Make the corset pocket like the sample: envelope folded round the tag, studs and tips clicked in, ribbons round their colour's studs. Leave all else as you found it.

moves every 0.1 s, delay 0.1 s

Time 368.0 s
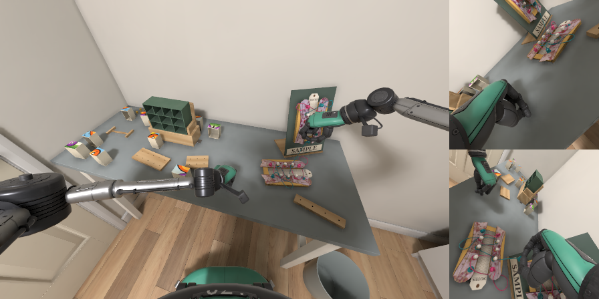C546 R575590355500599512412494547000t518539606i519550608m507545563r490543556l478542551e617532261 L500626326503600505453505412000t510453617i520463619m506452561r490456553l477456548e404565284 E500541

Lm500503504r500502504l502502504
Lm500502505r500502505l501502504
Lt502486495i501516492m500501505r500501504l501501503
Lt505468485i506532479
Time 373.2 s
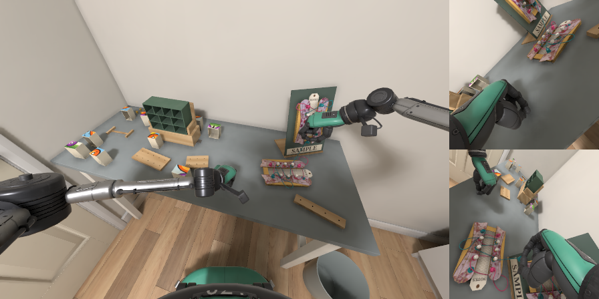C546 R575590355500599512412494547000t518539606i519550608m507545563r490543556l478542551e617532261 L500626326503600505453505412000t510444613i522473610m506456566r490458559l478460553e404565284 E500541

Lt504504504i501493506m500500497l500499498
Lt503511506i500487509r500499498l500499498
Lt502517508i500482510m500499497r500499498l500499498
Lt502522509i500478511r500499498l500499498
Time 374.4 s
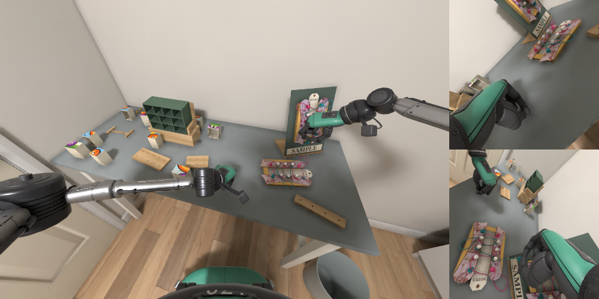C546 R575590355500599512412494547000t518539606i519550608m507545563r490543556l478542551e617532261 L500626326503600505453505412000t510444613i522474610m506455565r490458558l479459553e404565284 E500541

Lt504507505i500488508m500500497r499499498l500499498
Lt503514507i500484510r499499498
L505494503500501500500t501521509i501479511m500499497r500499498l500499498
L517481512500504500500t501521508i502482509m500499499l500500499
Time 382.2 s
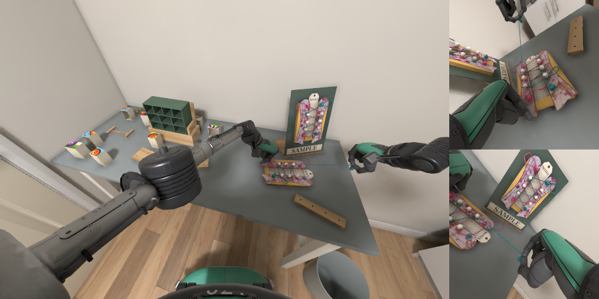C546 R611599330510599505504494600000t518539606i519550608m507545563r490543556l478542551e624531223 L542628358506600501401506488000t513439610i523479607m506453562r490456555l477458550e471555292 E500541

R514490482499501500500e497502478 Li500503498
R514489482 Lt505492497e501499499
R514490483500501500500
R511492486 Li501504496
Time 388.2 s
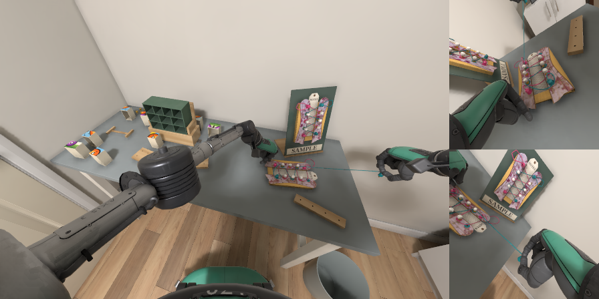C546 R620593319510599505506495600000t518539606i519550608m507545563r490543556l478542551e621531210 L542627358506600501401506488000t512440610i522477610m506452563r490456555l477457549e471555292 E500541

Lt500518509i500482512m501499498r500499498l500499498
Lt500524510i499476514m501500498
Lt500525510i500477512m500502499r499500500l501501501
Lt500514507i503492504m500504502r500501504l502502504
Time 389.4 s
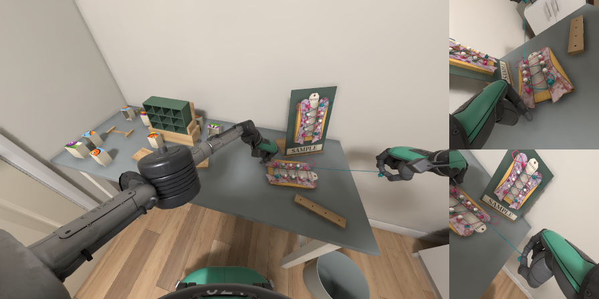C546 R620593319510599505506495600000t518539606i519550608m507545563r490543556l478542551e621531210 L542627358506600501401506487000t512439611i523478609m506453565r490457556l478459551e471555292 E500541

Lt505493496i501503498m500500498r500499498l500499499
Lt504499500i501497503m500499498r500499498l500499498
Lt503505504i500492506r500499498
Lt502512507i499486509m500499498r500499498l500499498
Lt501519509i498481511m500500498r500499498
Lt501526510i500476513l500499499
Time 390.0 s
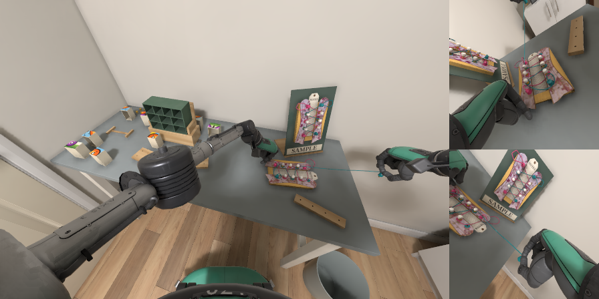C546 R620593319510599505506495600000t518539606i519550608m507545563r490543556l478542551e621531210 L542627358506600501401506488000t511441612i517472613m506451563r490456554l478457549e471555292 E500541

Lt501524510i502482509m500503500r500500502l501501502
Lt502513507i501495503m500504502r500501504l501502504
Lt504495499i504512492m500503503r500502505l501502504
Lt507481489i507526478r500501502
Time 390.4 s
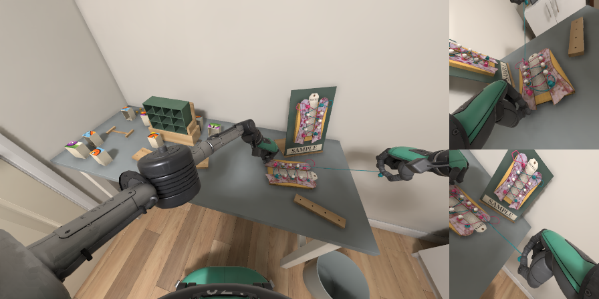C546 R620593319511599505506495600000t518539606i519550608m507545563r490543556l478542551e622531210 L543626358506600501401506488000t511447615i520463620m506455564r490457556l478458551e471554292 E500541

Lt508480488i508524478m501500500l501500500
Lt509483490i505516486m500500499r499499498l500499499
Lt508487493i501504497m500500499
Li501502499m500501499
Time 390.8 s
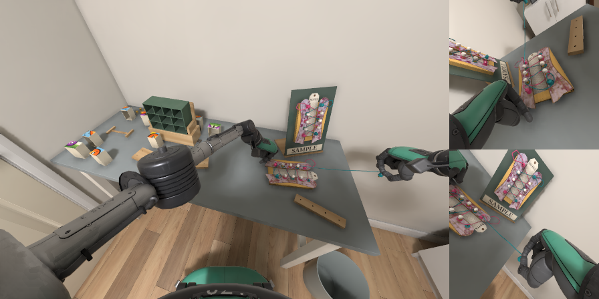C546 R620593319510599505506495600000t518539606i519550608m507545563r490543556l478542551e622531210 L542627358506600501401506487000t511440611i523480607m506454564r490457557l478458552e471555292 E500541

Li501505496r500500499
Lt507489494i501506495
Lt505495498i501501500m500500498r500499498l500499498
Lt504502502i500496504m500499498r500499498
Lt502508505i499490507r500499498l500499498
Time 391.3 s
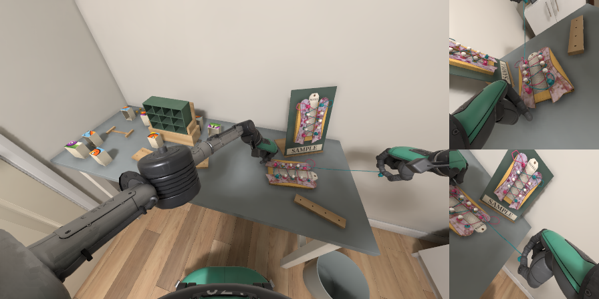C546 R620593319510599505506495600000t518539606i519550608m507545563r490543556l478542551e622531210 L542627358506600501401506487000t512439611i522477611m506452564r490457555l478457550e471555292 E500541

Lt502514508i499486509m500499498r500499498l500499498
Lt501520510i498480512m500500498r500499498
Lt501524510i499478512m500502499r500499500l500501501
Lt499522508i501483508r500501501
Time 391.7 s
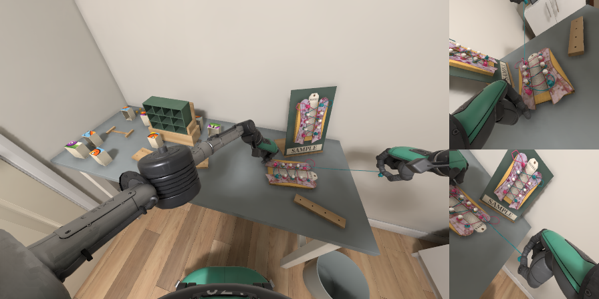C546 R620593319510599505506495600000t518539606i519550608m507545563r490543556l478542551e621531210 L543627358506600501401506488000t511443614i520464620m506452563r490456553l477456548e471554292 E500541

L498499500t499520508i501486506m500503502r500502502
L498492500t499520508i500482506m500503506r500502504l501502503
L500487500t500516505i500479504m500503510r500501507l502504508
L503485499500499500500t503510503i499483502m500501506r500503507l502503509
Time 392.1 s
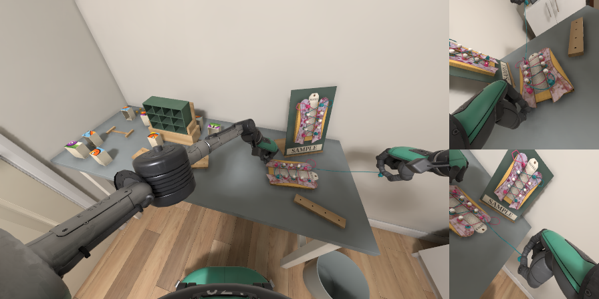C546 R620593319510599505506495600000t518539606i519550608m507545563r490543556l478542551e621530209 L542624358506600501401506487000t509463622i520450625m506456567r490458557l478459551e466555294 E500541

L505489499500497500500t504505502m500500506r500501507
L507493500500493500500i498497500
L508496501500490500500t502500501r500500502
L509498501500488500500t501499500r500500502
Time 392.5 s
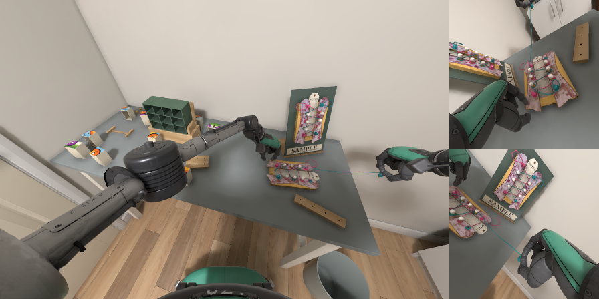C546 R620593319510599505506495600000t518539606i519550608m507545563r490543556l478542551e621531210 L545620358506600501402506480008t513470624i518437626m506456574r490460565l479461559e463554296 E500541

L509499501500487500500t501499500i499501500r500500501
L509498501500487500500t501499500i499501500
L508500500500489500500
L506503500500492499500
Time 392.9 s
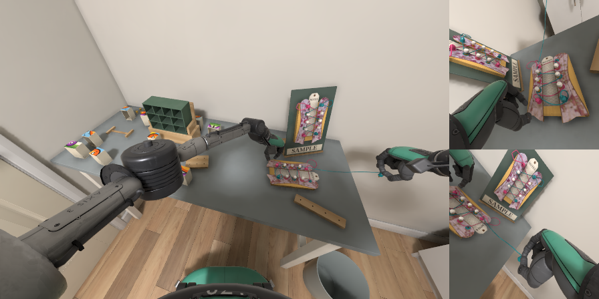C546 R620593319510599505506495600000t518539606i519550608m507545563r490543556l478542551e621531210 L548620358505600502407505463007t514468624i517438626m506456574r490460566l479461559e463554296 E500541

L503506500500495500500i499500500
L501508500
L500506500
L500503500t501499500
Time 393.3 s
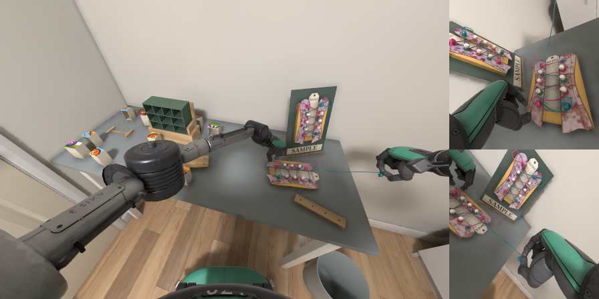C546 R620593319510599505506495600000t518539606i519550608m507545563r490543556l478542551e621531210 L550623358505600502410505457006t514468624i516438626m506456574r490460566l479461559e464555295 E500541

hold
hold
hold
L503499498
L506499497
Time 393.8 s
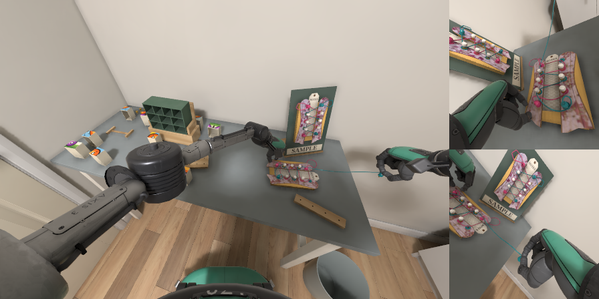C546 R620593319510599505506495600000t518539606i519550608m507545563r490543556l478542551e621531210 L550623358505600502410505457005t515467624i516438626m506456574r490460566l479461559e465555295 E500541

L507500497
L506501498
L504503499
L501505499
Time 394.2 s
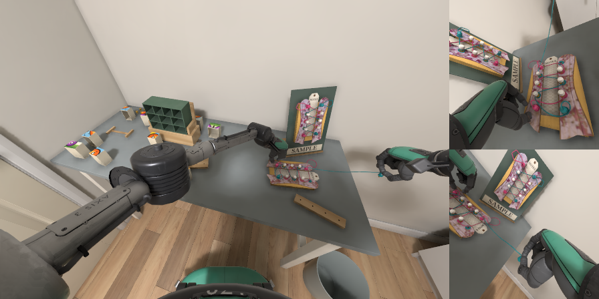C546 R620593319510599505506495600000t518539606i519550608m507545563r490543556l478542551e621531210 L553623357505600502410505457005t515467624i516438626m506456574r490460566l479461559e468555293 E500541

L500506500
L499508499
hold
L499508500500500500500
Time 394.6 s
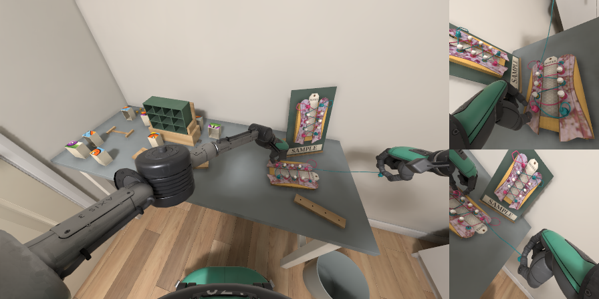C546 R620592319511599505506495600000t518539606i519550608m507545563r490543556l478542551e622531210 L553624358505600502410506457005t514467624i516438626m506456574r490460566l479461559e469555293 E500541

hold
Lt501501501
R501500501 Lt501501501
R502499500 Lt501502501
R504498499
R505498499 Lt502502501
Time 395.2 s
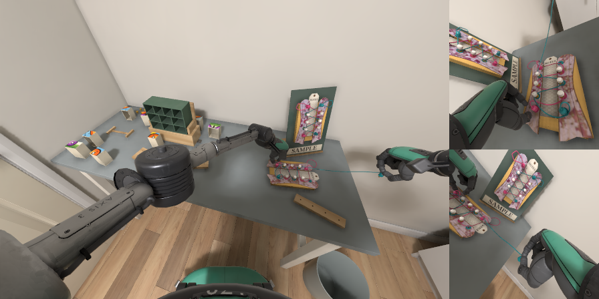C546 R620592319511599505506495600000t518539606i519550608m507545563r490543556l478542551e622531209 L553624358505600502410506457005t514467624i516438626m506456574r490460566l479461559e469555293 E500541

R505498498
R505497498
R505497498
R505497499
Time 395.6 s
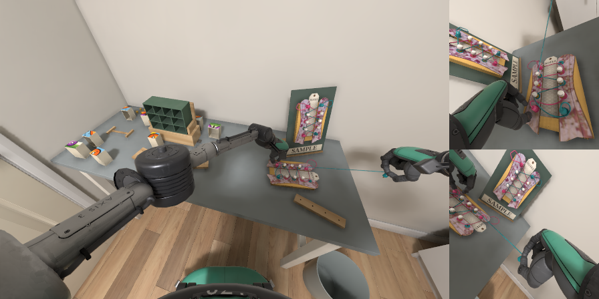C546 R622591317511599505506495600000t518539606i519550608m507545563r490543556l478542551e621530208 L553624358505600502410506457005t515467624i516438626m506456574r490460566l479461559e469555293 E500541

R505498498
R505498498 Lt502503501
R504498498
R504497499
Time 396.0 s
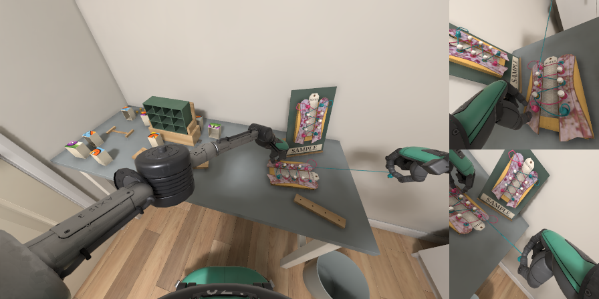C546 R624590316510599505506495600000t518539606i519550608m507545563r490543556l478542551e621530206 L553624358505600502410506457005t515467624i516438626m506456574r490460566l479461559e469555293 E500541

R505497498
R505497498
R505498498
R505498499
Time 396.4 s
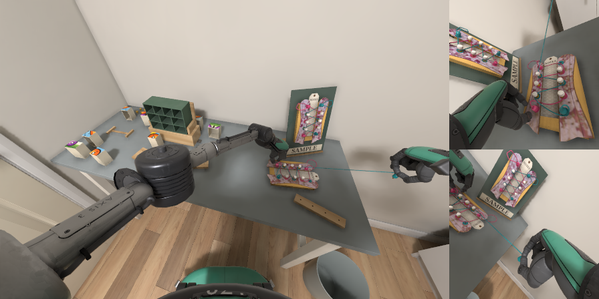C546 R625588315511599505506495600000t518539606i519550608m507545563r490543556l478542551e620530205 L553624358505600502410506457005t515467624i516438626m506456574r490460566l479461559e469555293 E500541

R505498498
R505497498
R505497498 Lt502503501
R505498498
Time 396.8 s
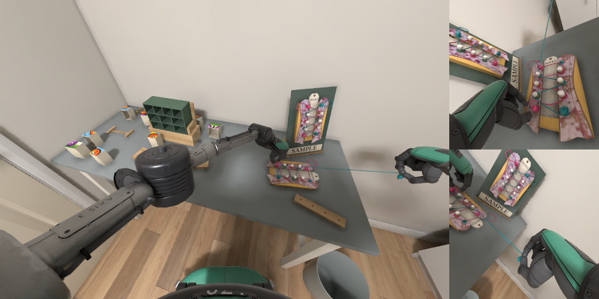C546 R627587314511599505505494600000t518539606i519550608m507545563r490543556l478542551e620530204 L553624358505600502410506457005t515467624i516438626m506456574r490460566l479461559e469555293 E500541

R505498498
R505497498
R504497498 Lt502504501
R504498499
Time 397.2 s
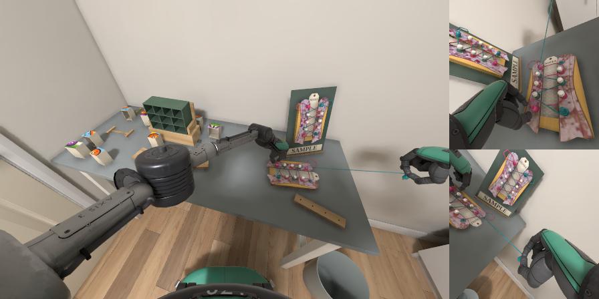C546 R629586312511599505506494600000t518539606i519550608m507545563r490543556l478542551e619530202 L553624358505600502410506457005t515467624i516438626m506456574r490460566l479461559e469555293 E500541

R503499500
hold
hold
hold
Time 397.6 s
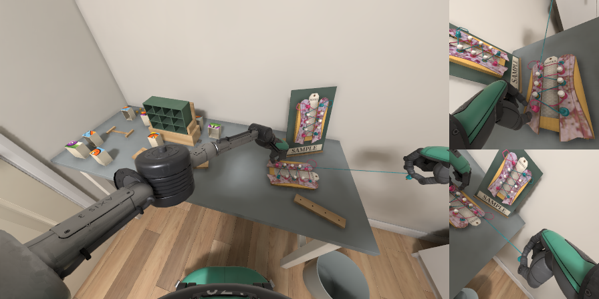C546 R630585312511599505506494600000t518539606i519550608m507545563r490543556l478542551e619530202 L553624358505600502410506457005t515467624i516438626m506456574r490460566l479461559e469555293 E500541

hold
hold
R501501501
hold
hold
Lt502504502
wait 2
Lt502504501
hold
R495510499500501500500
R487524496500503500500e499501498
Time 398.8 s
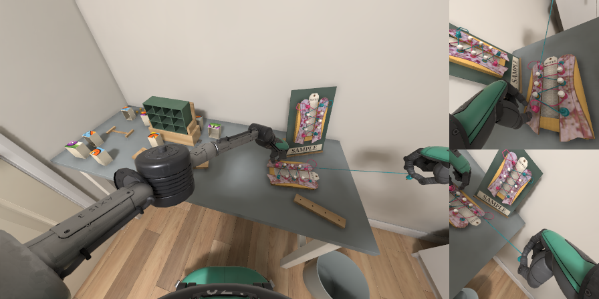C546 R629587312511599505506494600000t518539606i519550608m507545563r490543556l478542551e619530202 L553624358505600502410506457005t515467625i516438626m506456574r490460566l479461559e469555293 E500541

R482534493500504500500e499502498
R480536492500505500500e499504497
R478535495500504500500 Lt502504500
R476532501500503500500
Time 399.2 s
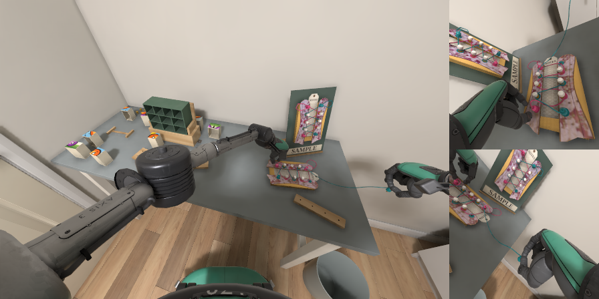C546 R621601309511599504513494599000t518539606i519550608m507545563r490543556l478542551e619531202 L553624358505600502410506457005t515467625i516438626m506456574r490460566l479461559e469555293 E500541

R473527508500502500500
R471521513
R471516517
R472513519
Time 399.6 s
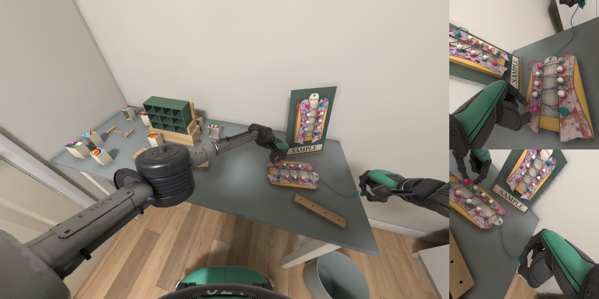C546 R609611313511599504515494599000t518539606i519550608m507545563r490543556l478542551e622533211 L553624358505600502410506457006t515468624i516438626m506456574r490460566l479461559e469555293 E500541

R472510519 Lt502504502
R473507519
R474505519
R476504519
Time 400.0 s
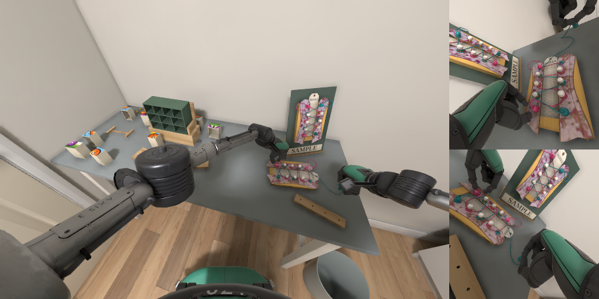C546 R597614321511599504515495599000t518539606i519550608m507545563r490543556l478542551e624533226 L553624358505600502410506457005t515467624i516438626m506456574r490460566l479461559e469555293 E500541

R477504518
R479505516
R481506514
R482506512
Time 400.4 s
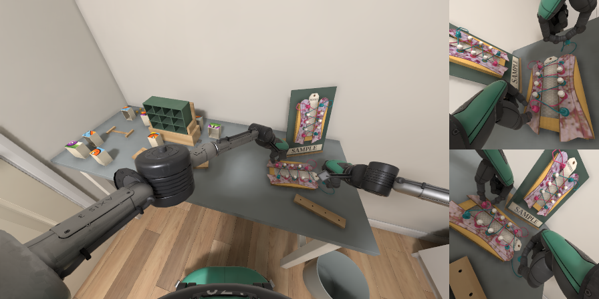C546 R588616328511599504515495599000t518539606i519550608m507545563r490543556l478542551e624533239 L553624358505600502410506457005t515467625i516438626m506456574r490460566l479461559e469555293 E500541

R487505509
hold
hold
hold
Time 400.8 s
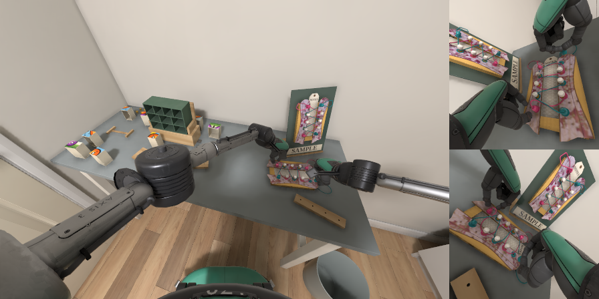C546 R584617330511599504515495599000t518539606i519550608m507545563r490543556l478542551e623533243 L553624358505600502410506457005t515467625i516438626m506456574r490460566l479461559e469555293 E500541

hold
R500501501
R501505505
R501509509
R499509509
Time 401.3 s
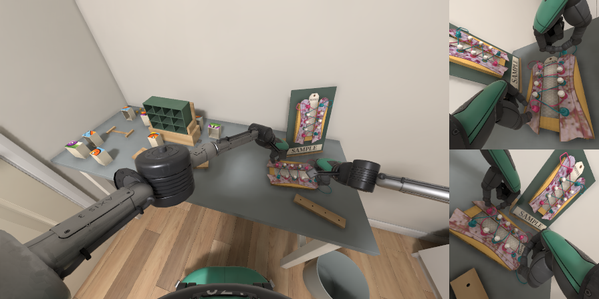C546 R585618331511599504515495599000t518539606i519550608m507545563r490543556l478542551e623533246 L553624358505600502410506457005t515467625i516438626m506456574r490460566l479461559e469555293 E500541

R496506507
R494503506
R493501507
R494500506
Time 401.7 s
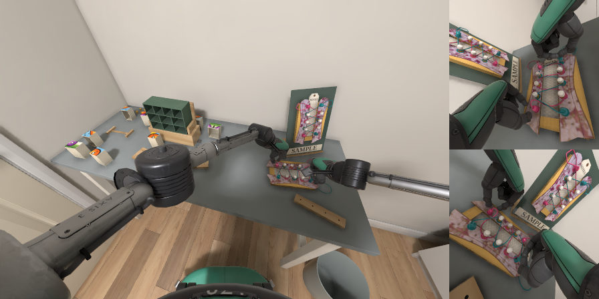C546 R583620334511599504515495599000t518539606i519550608m507545563r490543556l478542551e621534250 L553624358505600502410506457005t515467625i516438626m506456574r490460566l479461559e469555293 E500541

R497499504 Lt502504501
R502496500
R505493497
R504495497
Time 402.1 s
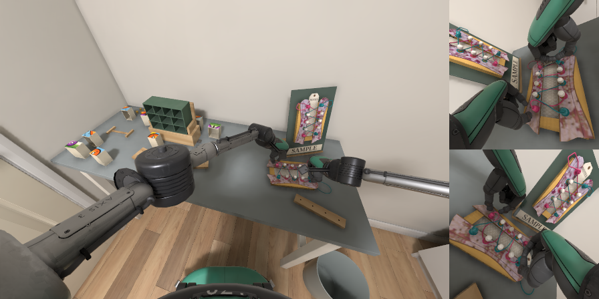C546 R582619334511599504515495599000t518539606i519550608m507545563r490543556l478542551e622533249 L553624358505600502410506457005t515467624i516438626m506456574r490460566l479461559e469555293 E500541

hold
R501501501
hold
hold
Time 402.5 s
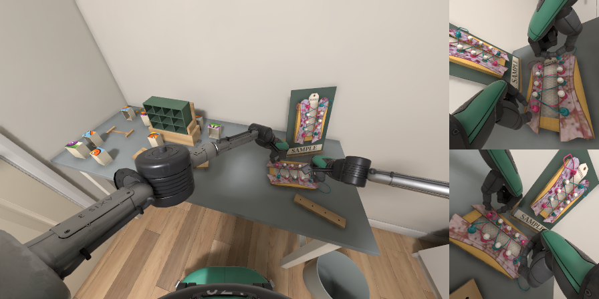C546 R583618334511599504515495599000t518539606i519550608m507545563r490543556l478542551e622533248 L553624358505600502410506457005t515467624i516438626m506456574r490460566l479461559e469555293 E500541

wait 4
Lt501505500
hold
hold
hold
Lt501506502i499501500
Lt501498500i501507498m500500499
Lt501492498i502512496m500500497r500500497l500500498
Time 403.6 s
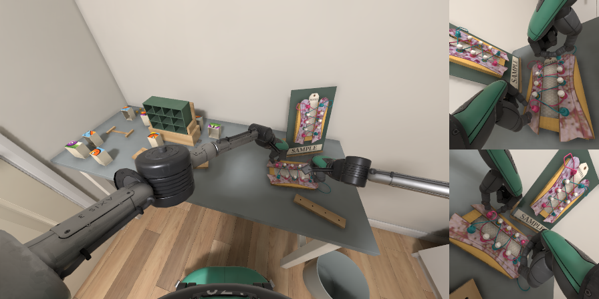C546 R583618334511599504515495599000t518539606i519550608m507545563r490543556l478542551e622533248 L553624358505600502410506457006t515468623i515439626m506456574r490460566l479461559e469555293 E500541

Lt500500501i500499500m500501500r499500500l500500501
Lm500500501r500500501l500500501
Lt500502502
hold
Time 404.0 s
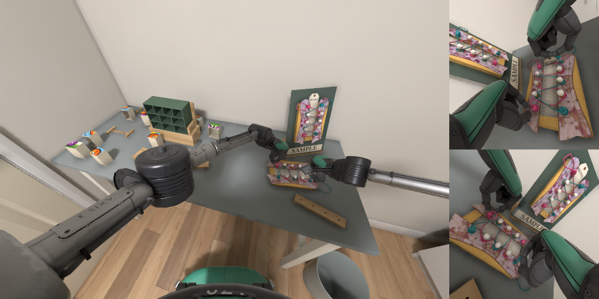C546 R583618334511599504515495599000t518539606i519550608m507545563r490543556l478542551e622533248 L553624358505600502410506457003t515466624i516441625m506457574r490460566l479461560e469555293 E500541

hold
Lt501502501
hold
hold
hold
hold
Lt501503501
hold
hold
Lt502503501
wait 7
Lt502504501
hold
hold
R504500495 L499500500
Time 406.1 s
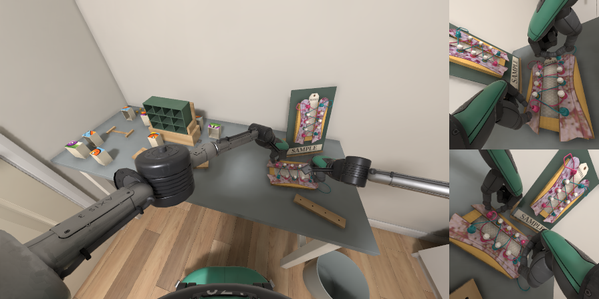C546 R583618334511599504515495599000t518539606i519550608m507545563r490543556l478542551e622533248 L553624358505600502410506457004t515467624i516440625m506456574r490460566l479461560e469555293 E500541

R508499489 L499491499
R509498486500501500500 L503483494501503499500e486492509
R508497485 L507478488501507498500t499498499e488491508
R509498485 L511478483501510498500e492493505
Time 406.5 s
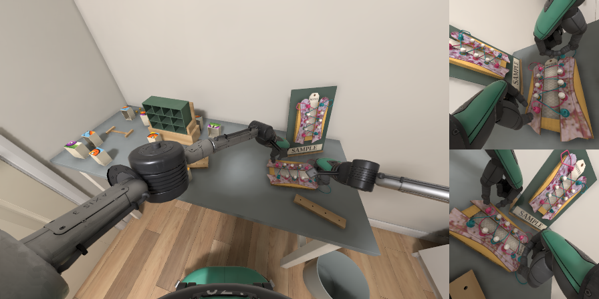C546 R585618329511599504516495599000t518539606i519550608m507545563r490543556l478542551e623533241 L554619355506600503408506460008t517470625i516440625m506456574r490460566l479461560e464552296 E500541

R508499487 L513480482501511498500
R505500492 L509487488500508498500t499499500
hold
L500500500
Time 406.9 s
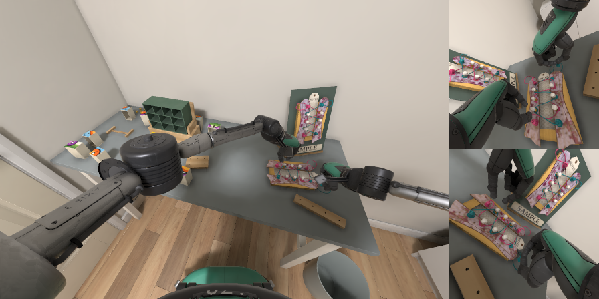C546 R588617325511599504516494599000t518539606i519550608m507545563r490543556l478542551e624533236 L558612350509600503404509472005t515468624i516440625m506456574r490460566l479461560e463551297 E500541

L500500500500500500500
hold
hold
R500499499
R500499499
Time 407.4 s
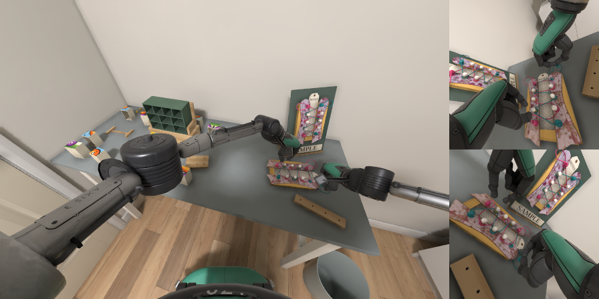C546 R588617325511599504515495599000t518539606i519550608m507545563r490543556l478542551e624533236 L558612350509600503404509472005t515468625i516440625m506456574r490460566l479461560e463551297 E500541

R500499499
hold
hold
Lt508508500i503494500
Lt518526499i505490500
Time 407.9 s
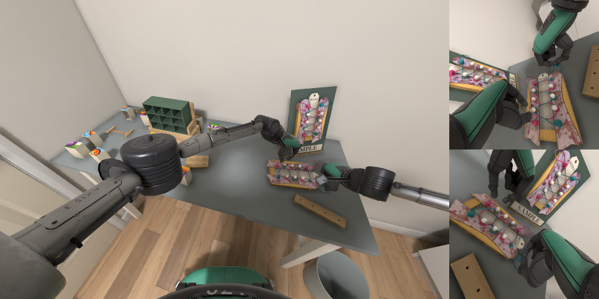C546 R588617324511599504515495599000t518539606i519550608m507545563r490543556l478542551e624533235 L558612350509600503404509472005t515468625i516440625m506456574r490460566l479461560e463551297 E500541

Lt517537499i504482502
Lt516533497i502479502
Lt516526493i501480500
Lt517522488i500484498
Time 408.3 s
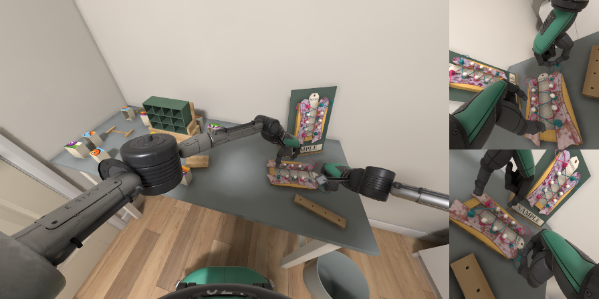C546 R588617324511599504515495599000t518539606i519550608m507545563r490543556l478542551e624533235 L558612350509600503404509472056t537507623i521417627m506456574r490460566l479461560e463551297 E500541

Lt519514488i500490498
Lt518507490
Lt515502493
Lt516499491
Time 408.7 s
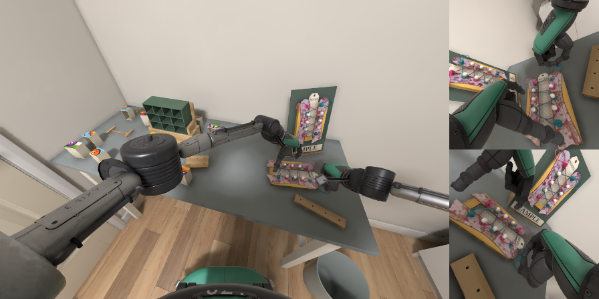C546 R588617324511599504515495599000t518539606i519550608m507545563r490543556l478542551e624533236 L558612350509600503404509472078t562523610i521404625m506456574r490460566l479461560e463551297 E500541

Lt518500488
Lt520499485
R501499500 L501501498t519495486
R507498498 L507505491501502497500t515495487
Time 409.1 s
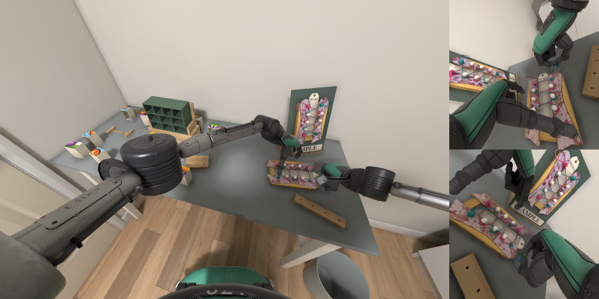C546 R588617324511599504515495599000t518539606i519550608m507545563r490543556l478542551e624533235 L558612350509600503404509472076t585521595i521404625m506456574r490460566l479461560e463551296 E500541

R513498495 L515510484502503493500t513495487
R510498496 L518513481502503491500t513494486
L519513480502503491500t510494488
L518513483502503492500t510494486
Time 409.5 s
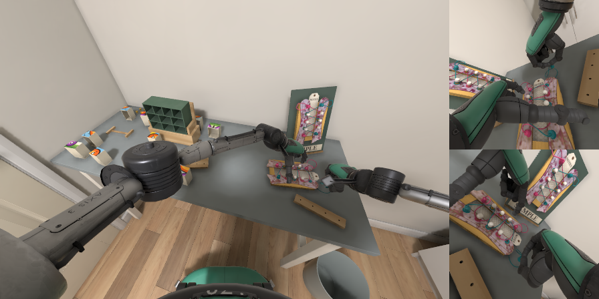C546 R592617323511599504515495599000t518539606i519550608m507545563r490543556l478542551e624533232 L564617343518598504405519476067t604512578i521404625m506456574r490460566l479461560e462558294 E500541

R500500500 L517513485502503494500t509494484
L516513488501501496500t508493485
L514511491500500497500t507493486
L508507495t505495488
